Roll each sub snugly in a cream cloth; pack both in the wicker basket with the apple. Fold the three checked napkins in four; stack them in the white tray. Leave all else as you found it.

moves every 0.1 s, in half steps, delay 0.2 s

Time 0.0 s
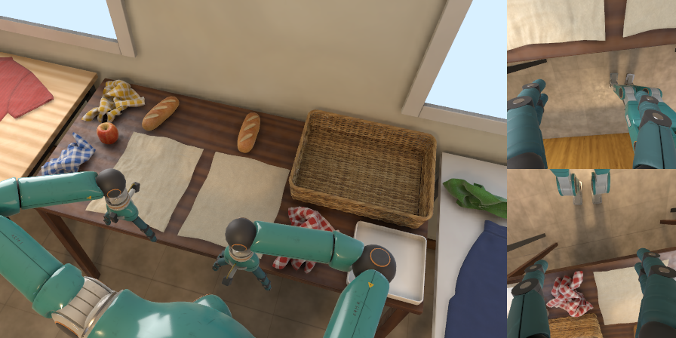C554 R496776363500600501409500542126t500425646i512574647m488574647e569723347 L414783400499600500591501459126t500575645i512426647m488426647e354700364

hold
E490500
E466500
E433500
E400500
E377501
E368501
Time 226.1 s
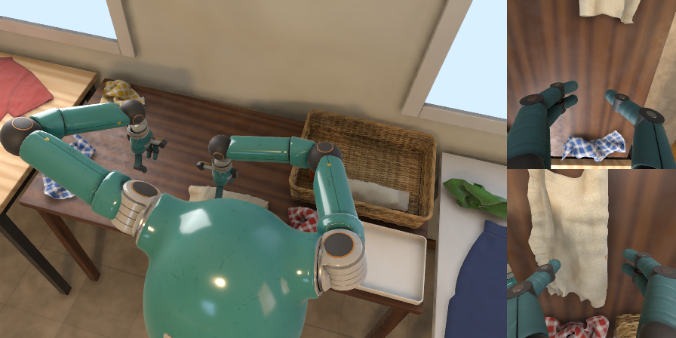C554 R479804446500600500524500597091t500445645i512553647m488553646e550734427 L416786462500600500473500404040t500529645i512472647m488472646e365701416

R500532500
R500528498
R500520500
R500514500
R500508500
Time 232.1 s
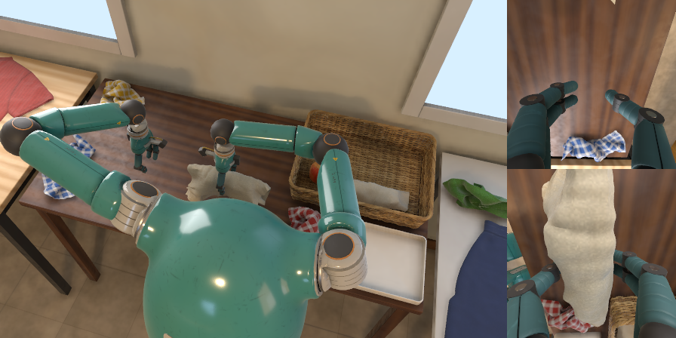C554 R482787449500600500527500596064t500453645i512533647m488535646e553726428 L416786462500600500473500404040t500529645i512472647m488472646e365701416

R505478507
R502492502
hold
hold
hold
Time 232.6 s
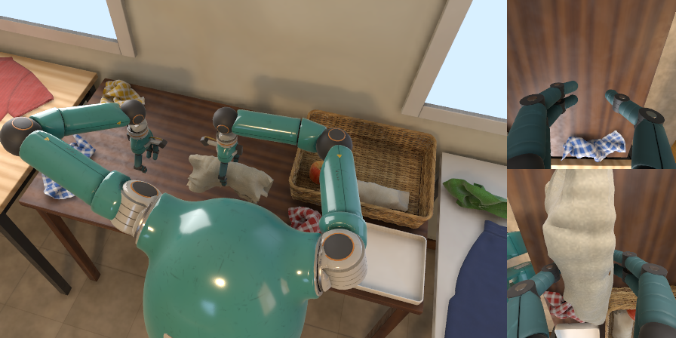C554 R483780451500600500527500596064t500453645i512533647m488535646e555721428 L416786462500600500473500404040t500529645i512472647m488472646e365701416

hold
hold
hold
hold
hold
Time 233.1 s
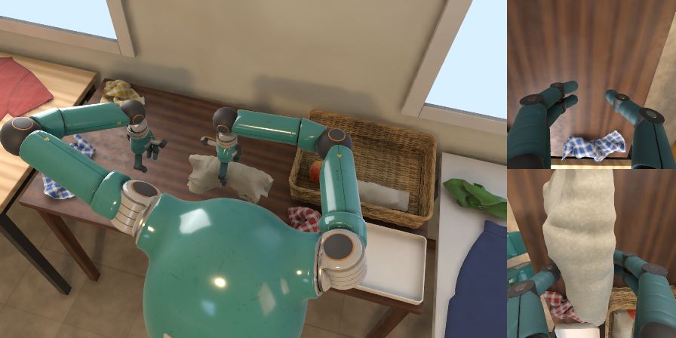C554 R484780451500600500527500596064t500453645i512533647m488535646e555721428 L416786462500600500473500404040t500529645i512472647m488472646e365701416

hold
hold
hold
hold
hold
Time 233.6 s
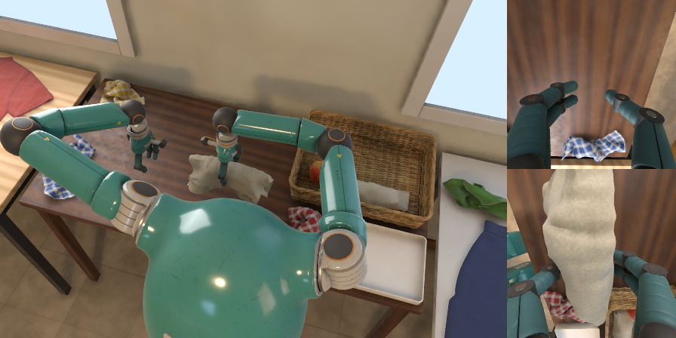C554 R483780451500600500527500596064t500453645i512533647m488535646e555721428 L416786462500600500473500404040t500529645i512472647m488472646e365701416

hold
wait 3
R512488508
R527474515
R545458524
R559450529
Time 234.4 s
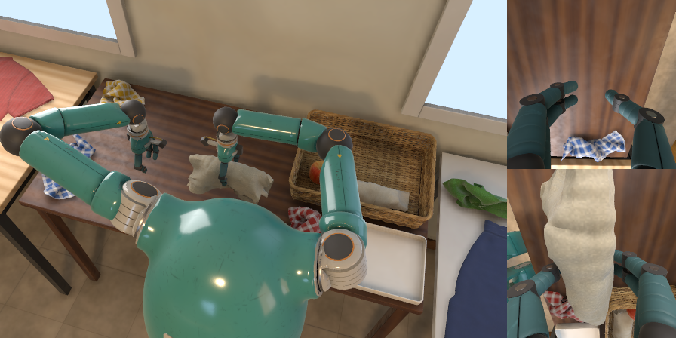C554 R484779452500600500527500596064t500453645i512533647m488535646e555720428 L416786462500600500473500404040t500529645i512472647m488472646e365701416

R565450532e547466493
R567456532
R571468531
R576482532502500498500
R579494531504500497500
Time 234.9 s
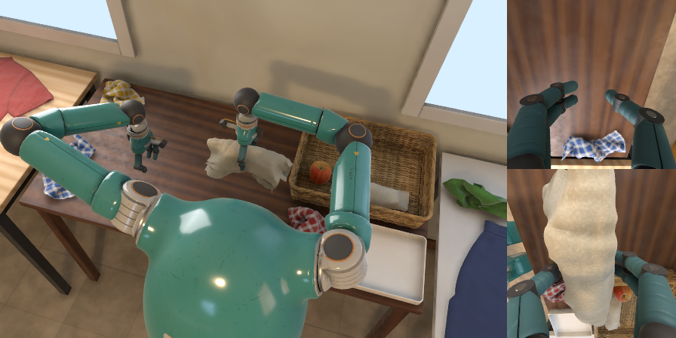C554 R500767459500600500527500596064t500453645i512533647m488535646e567713427 L416786462500600500473500404040t500529645i512472647m488472646e365701416

R583498531506500497500
R589500529507500497500
R592500531510500498500
R596500530508500498500
R600498532507500497500e555492469
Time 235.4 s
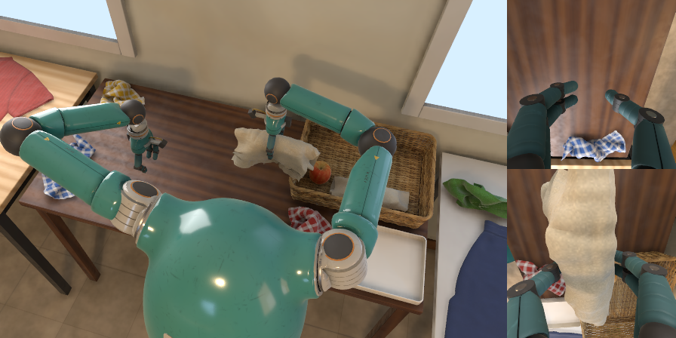C554 R522765468502600504527496596064t500453645i512533647m488535646e582712422 L416786462500600500473500404040t500529645i512472647m488472646e365701416

R601500529507500497500e553492467
R601500529509500496500e550496466
R603500529509500496500e546500467
R601500529508500498500e543500467
R599500528508500498500
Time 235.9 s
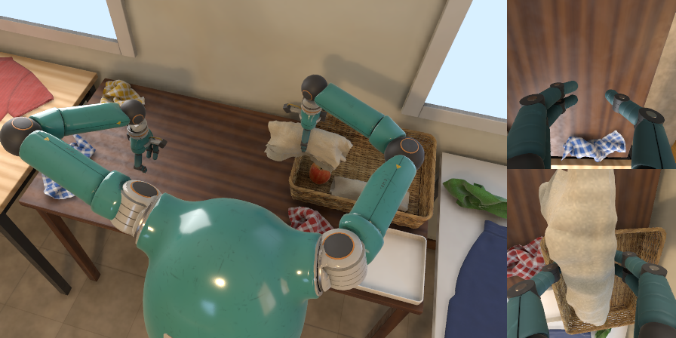C554 R548765476504599512527487596064t500453645i512533647m488535646e596712414 L416786462500600500473500404040t500529645i512472647m488472646e365701416

R599500526507500497500
R594498524507500497500
R590500523507500497500
R586500524509500496500
R584504522508500498500
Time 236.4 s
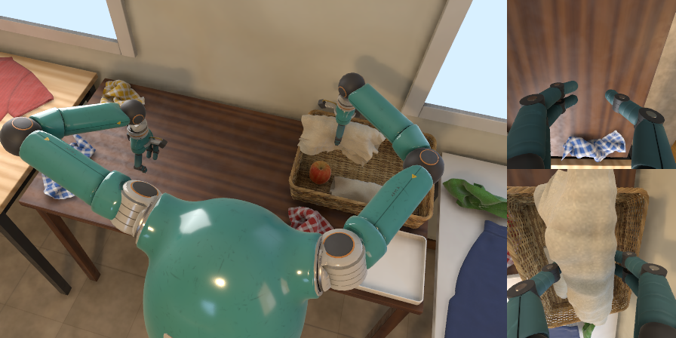C554 R575765483505598519526480594064t500453645i512533647m488535646e606712406 L416786462500600500473500404040t500529645i512472647m488472646e365701416

R584510522506500499500
R586520522506500497500i500493499
R584530522506500497500e505512495
R577538520506500499500e504514497
R562542514506500499500
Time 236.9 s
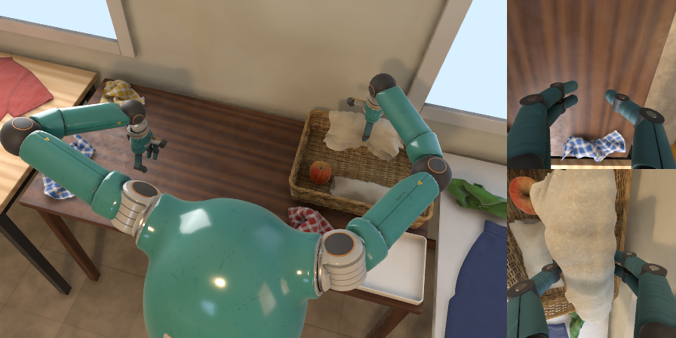C554 R598767490507596525526474593064t500453645i512533647m488535646e610715402 L416786462500600500473500404040t500529645i512472647m488472646e365701416

R543546512506502497500
R524550508
R511558504502500500500
R505562503
R502564502
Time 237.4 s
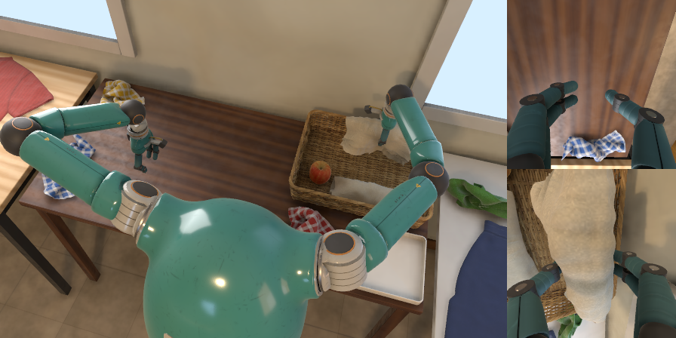C554 R613779494509595529526469592064t500453645i512533647m488535646e610721402 L416786462500600500473500404040t500529645i512472647m488472646e365701416

R500558498498500500500
R499548496496500501500
R498540492496500501500
R495536485494500501500
R494534479492500502500
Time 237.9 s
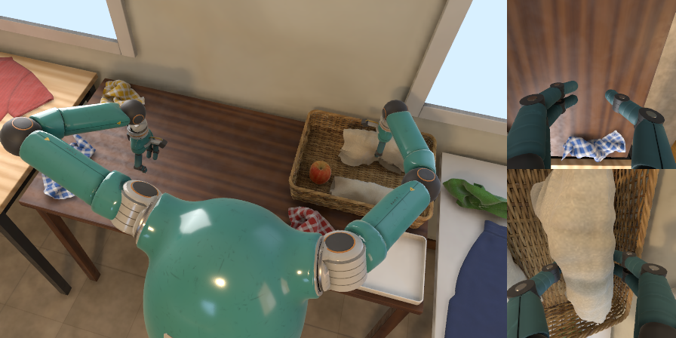C554 R614795494508596528526471592064t500453645i512533647m488535646e608729403 L416786462500600500473500404040t500529645i512472647m488472646e365701416

R494530479492500502500
R494528479493500503500
R494526479493500503500
R492524479492500502500
R492522479490500502500
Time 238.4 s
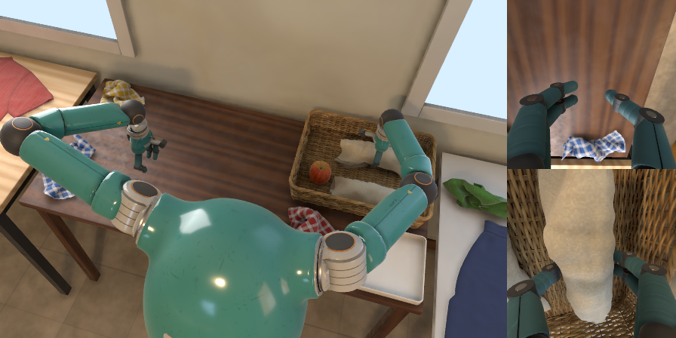C554 R613804489506597522527477594064t500453645i512533647m488535646e608733402 L416786462500600500473500404040t500529645i512472647m488472646e365701416

R494522479491500504500e496502503
R496520478491500504500
R497514482492500502500m500495500
R495512487494500501500
R499504494t500508500
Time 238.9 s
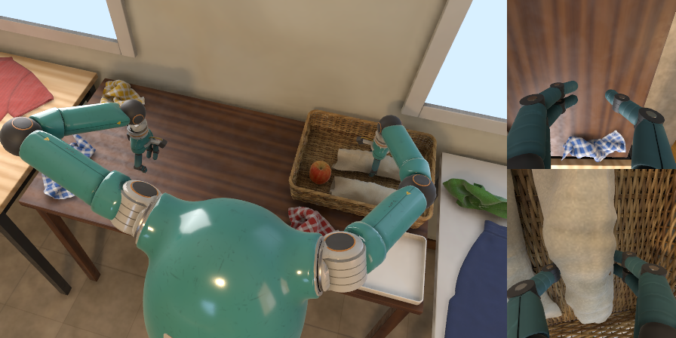C554 R611810483504599515527485595064t500453645i512532647m488535646e607734402 L416786462500600500473500404040t500529645i512472647m488472646e365701416

R500500498
R500500500
hold
hold
hold
R500500500498500500500t500506500i500496499m500498500
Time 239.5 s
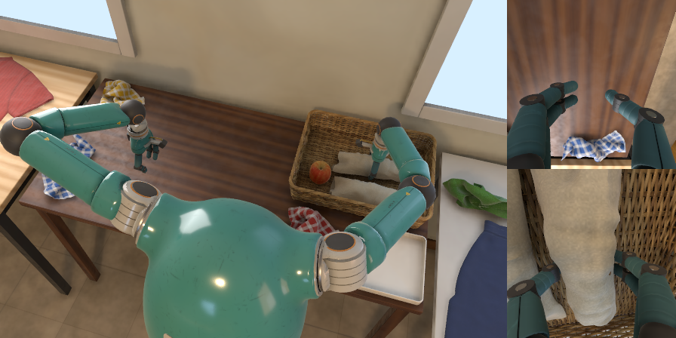C554 R610812481503599512527487595064t500453645i512533647m488535646e607735402 L416786462500600500473500404040t500529645i512472647m488472646e365701416

Rt500499501i500508501m500508501
R500498500498500500500t500491500i500521500m500519500
R500498498496500501500t500488500i500524500m500522500
Ri500519499
R500502500498500500500m500508499
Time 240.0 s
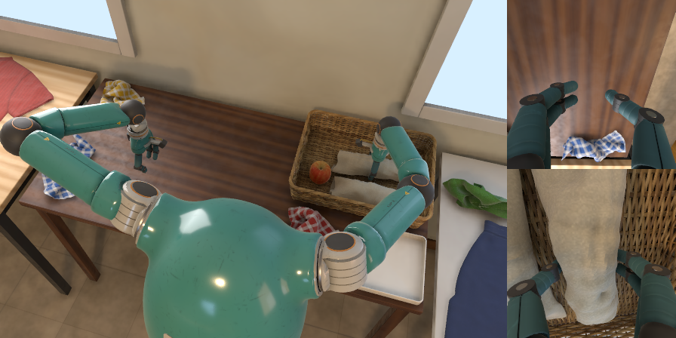C554 R610811481503599511527489596079t500449646i512544648m488546647e607735402 L416786462500600500473500404040t500529645i512472647m488472646e365701416

R502500500498500500500
R500500500496500501500
hold
R498500500498500500500
R502500498498500500500
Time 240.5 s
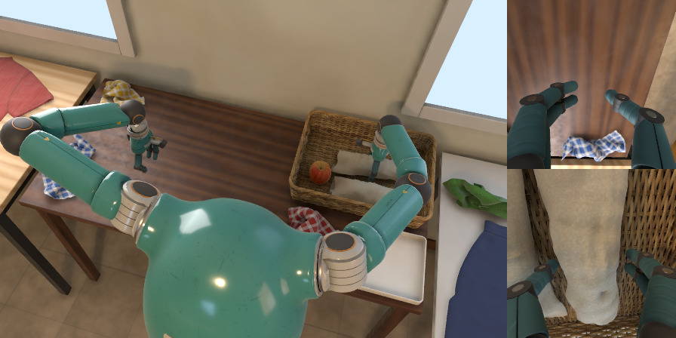C554 R610811481503600508527492596099t500442646i512558647m488558647e605735404 L416786462500600500473500404040t500529645i512472647m488472646e365701416

hold
R500500500
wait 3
R500492500
R500482500
R500472500502500500500
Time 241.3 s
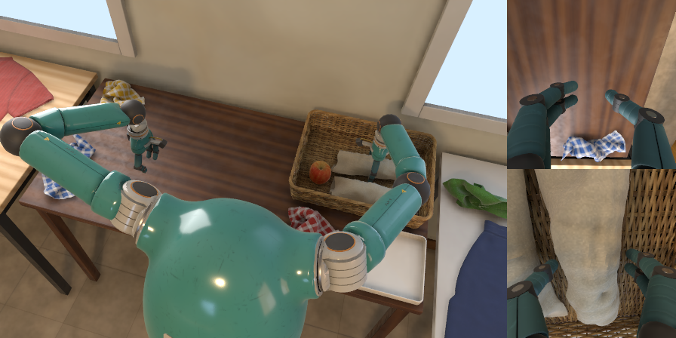C554 R610812481502600507527493596099t500441646i512558647m488558646e605735404 L416786462500600500473500404040t500529645i512472647m488472646e365701416

R500464500
R500460498
R500458498
R497458496
R495456495
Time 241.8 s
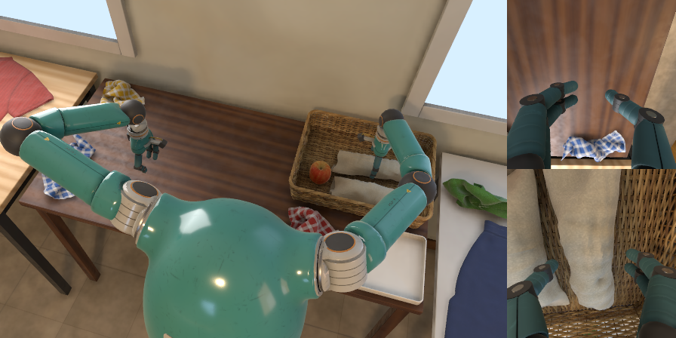C554 R610805481502600508527492596099t500441646i512558647m488558646e607731403 L416786462500600500473500404040t500529645i512472647m488472646e365701416

R486454491496500501500
R475454485494500501500
R461452479494500503500
R452452475494502503500e512468489
R443450470494502501500
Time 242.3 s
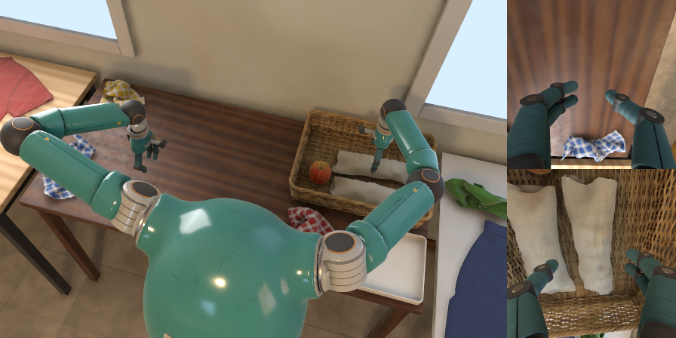C554 R607792478502600506527494596099t500441646i512558647m488558646e610726401 L416786462500600500473500404040t500529645i512472647m488472646e365701416

R439452469494500501500
R448460471494500503500
R461470479
R479484488498500500500
hold
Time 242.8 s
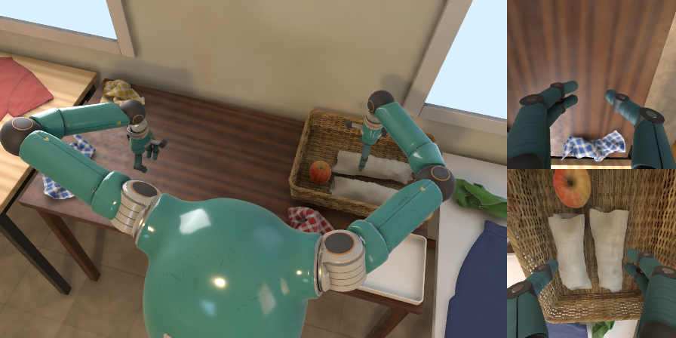C554 R593779471500600501527499596099t500441646i512558647m488558646e613718398 L416786462500600500473500404040t500529645i512472647m488472646e365701416

hold
hold
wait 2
R498500500
hold
R498500502
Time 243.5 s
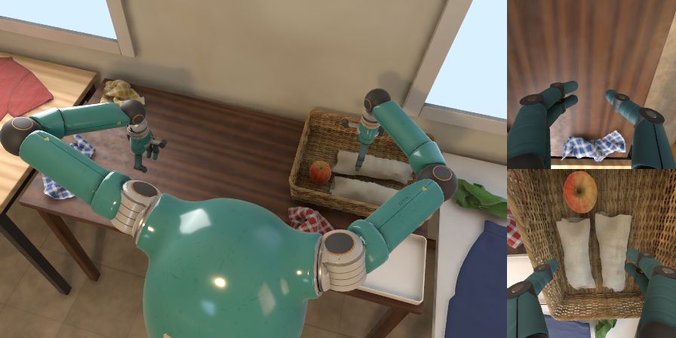C554 R590777469500600500527500596099t500441646i512558647m488558646e613717398 L416786462500600500473500404040t500529645i512472647m488472646e365701416

hold
R500500500
hold
E492502
E469506
E436512
E404518
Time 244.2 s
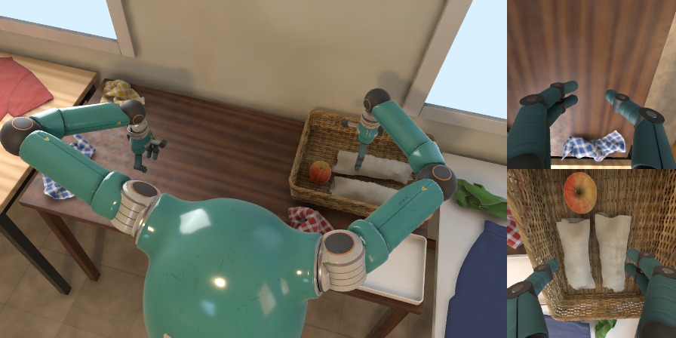C554 R590777469500600500527500596099t500441646i512558647m488558646e613718398 L416786462500600500473500404040t500529645i512472647m488472646e365701416

E386521
E386521
E405518
E438512
hold
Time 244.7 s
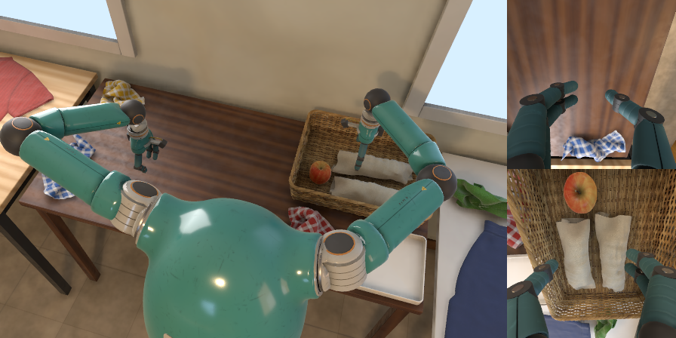C554 R590777469500600500527500596099t500441646i512558647m488558646e613718398 L416786462500600500473500404040t500529645i512472647m488472646e365701416

hold
hold
hold
hold
hold
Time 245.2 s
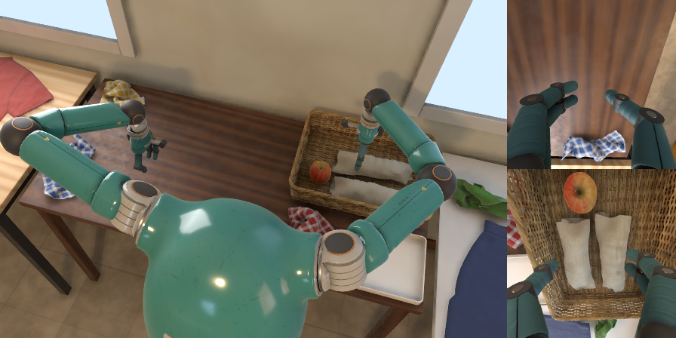C554 R590777469500600500527500596099t500441646i512558647m488558646e613718398 L416786462500600500473500404040t500529645i512472647m488472646e365701416

R487498487t500505500i500497500m500496500
R473496470t500514500i500489500m500488500
R460496451t500513500i500488500m500487500
R452496439499500502500i500488500m500487500 L500500500
R447496432i500488500m500488500
R448496431t500502500i500488500m500488500e516488474
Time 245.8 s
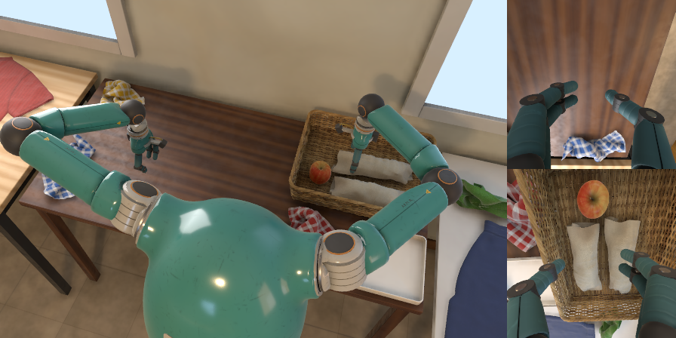C554 R583777462501600501527499596077t500453646i512548647m488547646e615717395 L416786462500600500473500404040t500529645i512472647m488472646e365701416

R451498431t500504500i500488500m500488500e516486474
R455500429t500507500i500488500m500489500
R456504427t500509500i500495500m500495500
R458504429t500512500i500495500m500496500
R459510427t500501500i500499500m500499500
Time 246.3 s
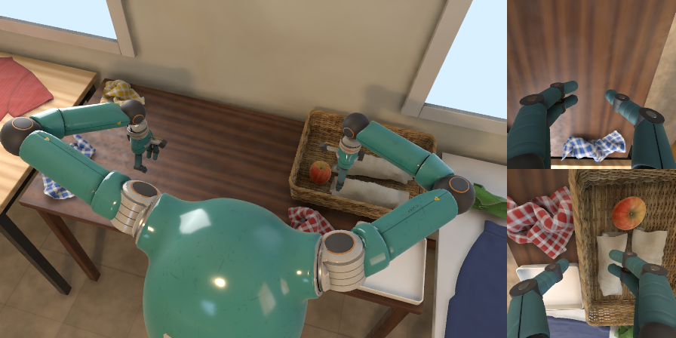C554 R570776443501600500527499596055t500459646i512532647m488531647e620715388 L416786462500600500473500404040t500529645i512472647m488472646e365701416

R460514426t500503499i500494499m500495499
R462518424499500502500t500504500i500498500m500499500
R466520425t500504500m500499500
R473518439t500506499i500497499m500497499
R482512456t500501500i500499500m500500501
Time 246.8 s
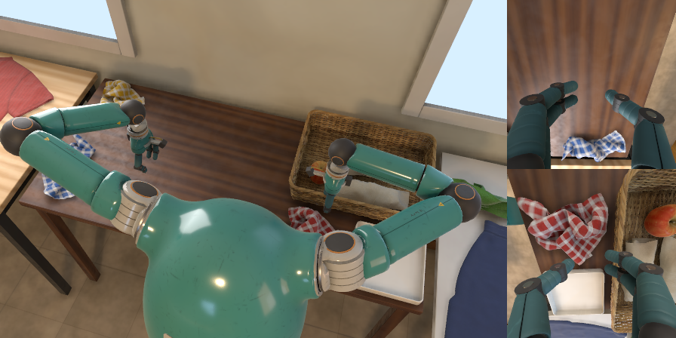C554 R559780423500600500527500596043t500467645i512527647m488527646e622716384 L416786462500600500473500404040t500529645i512472647m488472646e365701416

R491506477t500504500i500497500m500498500
Rt500501501i500502501m500502501
Rt500501500i500502500
hold
hold
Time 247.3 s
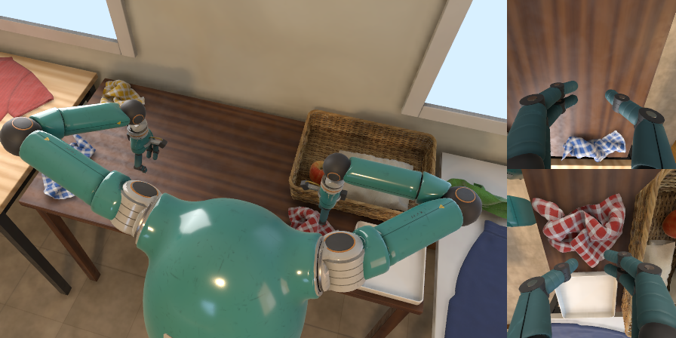C554 R556782415500600500527500596038t500471645i512526647m488526647e623717382 L416786462500600500473500404040t500529645i512472647m488472646e365701416

B499497500
B497492500
B495486500
B494481500
B493475500
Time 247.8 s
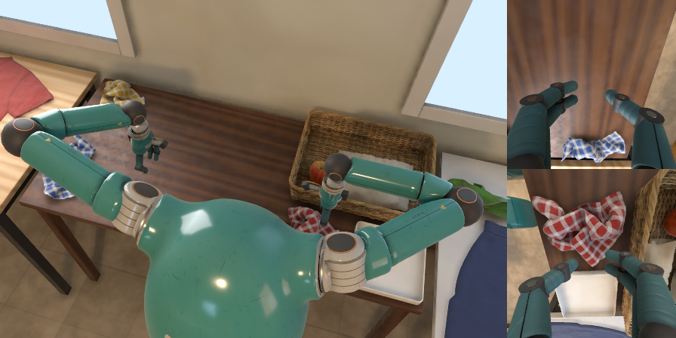C554 R558782414500600500527500596040t500471645i512528646m488528647e624717381 L418786461500600500473500404040t500529645i512472647m488472646e366701415

B491471500
B490468500
B489466500
B489464500
B488464500
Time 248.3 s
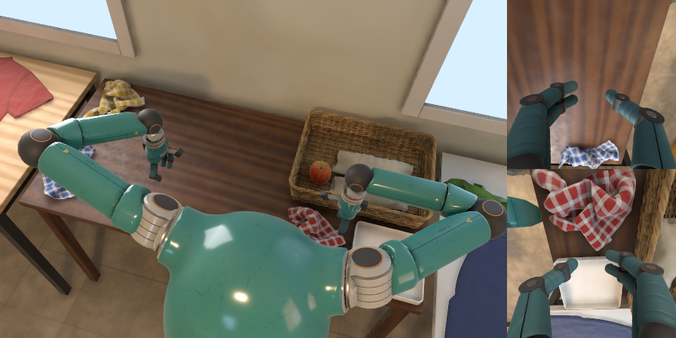C554 R569782407500600500527500596040t500471645i512528646m488528647e636717374 L429786454500600500473500404040t500529645i512472647m488472646e378701407

B489464500
B489466500
B490468500
B491472500
B492476500
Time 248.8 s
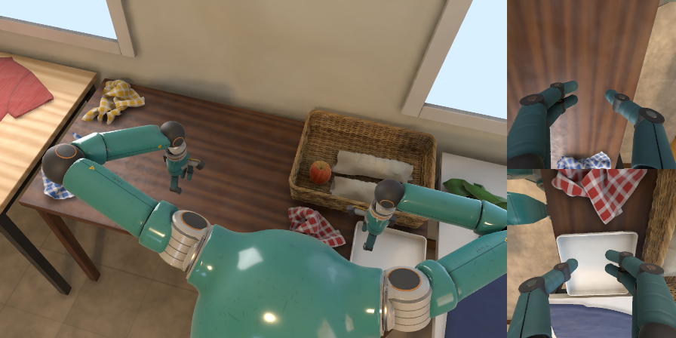C554 R586782395500600500527500596040t500471645i512528646m488528647e653717362 L446786442500600500473500404040t500529645i512472647m488472646e395701396

B494480500
B496485500
B497491500
hold
hold
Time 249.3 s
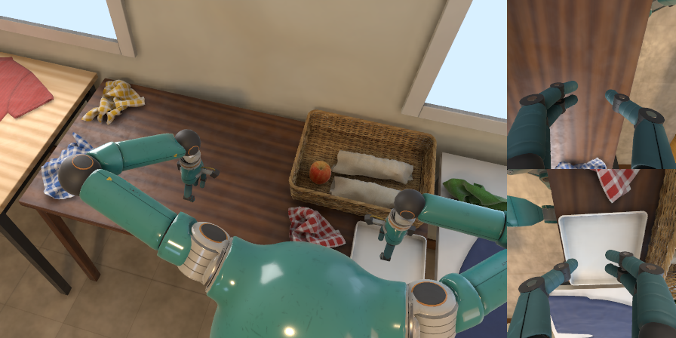C554 R598782388500600500527500596040t500471645i512528646m488528647e664717355 L458786435499600500473500404040t500529645i512472647m488472646e406701389

hold
hold
hold
hold
hold
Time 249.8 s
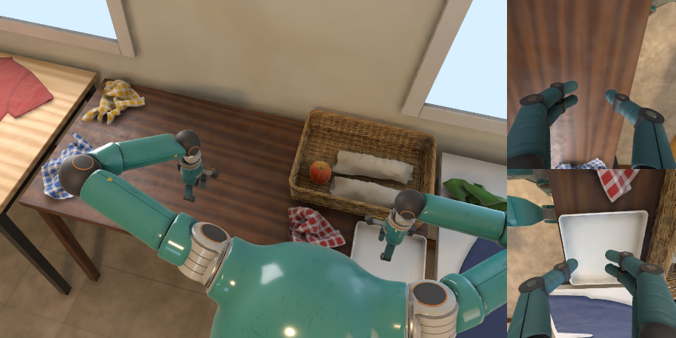C554 R597782388500600500527500596040t500471645i512528646m488528647e664717355 L458786435500600500473500404040t500529645i512472647m488472646e406701389

hold
E510500
E534500
E568501
E600501
E623502
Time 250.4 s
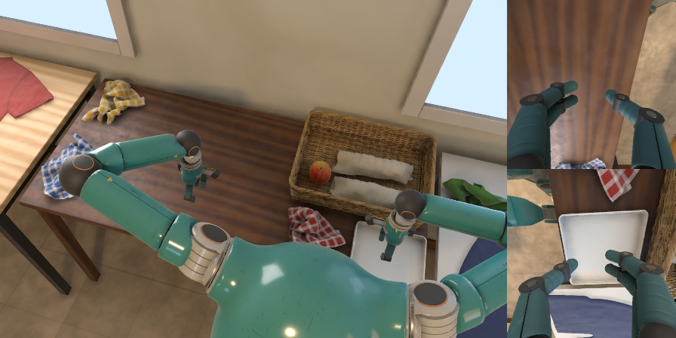C554 R598782388500600500527500596040t500471645i512528646m488528647e664717355 L458786435500600500473500404040t500529645i512472647m488472646e406701389

E631502
E622502
E598501
E562501
hold
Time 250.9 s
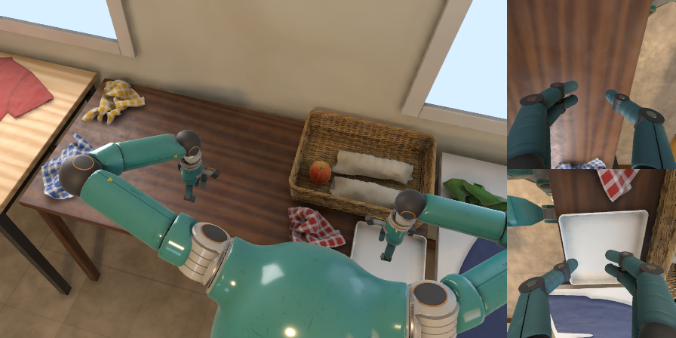C554 R598782388500600500527500596040t500471645i512528646m488528647e664717355 L458786435500600500473500404040t500529645i512472647m488472646e406701389

hold
hold
hold
hold
hold
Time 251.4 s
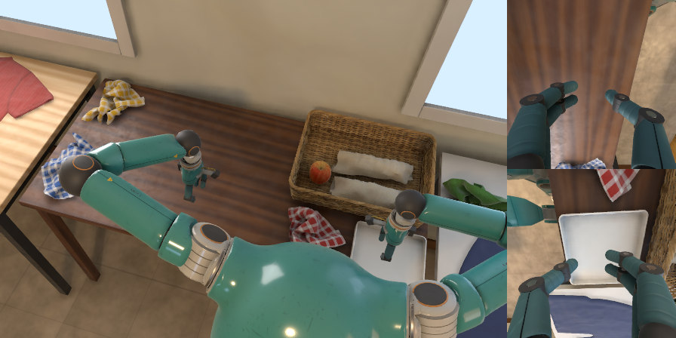C554 R598782388500600500527500596040t500471645i512528646m488528647e664717355 L458786435500600500473500404040t500529645i512472647m488472646e406701389

R492500508500494500500t500503500i500497500m500496500 L512500494500494500500t500497500i500503500m500503500
R484500516500484500500t500505500i500495500m500495500 L524500488500488500500t500495500i500505500m500505500
R476500526500476500500m500495500 L538500479500482500500
R471502534500470500500t500501500i500499500m500499500 L548502473500478500500t500499500i500501500m500501500
R467502537500466500500t500503499i500497499m500496499 L554502471500476500500t500496499i500503499m500503499
R465502537500466500500t500501500i500498500m500499500 L552502473500474500500t500498500i500501500m500502500
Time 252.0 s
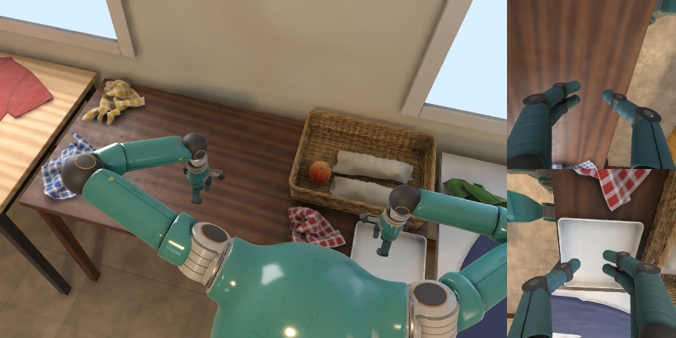C554 R595782391500600500517500598032t500475645i512524646m488524647e662719359 L462786432500600500480500402033t500525645i512476647m488476646e407702390

R465502537500466500500t500503500m500497500 L550504471500474500500t500497500i500502500
R467502535500466500500t500505499i500496499m500496499 L550506471500476500500t500495498i500504499m500504499
R467502535502468500500t500499500i500501500m500500499 L550506471500476498500t500499500i500501500m500501500
R467502535502468500500t500499500i500500501m500501500 L548504473500474498500t500501500
R467504533500466500500t500498501i500501501 L546506471500474500500i500498501m500499501
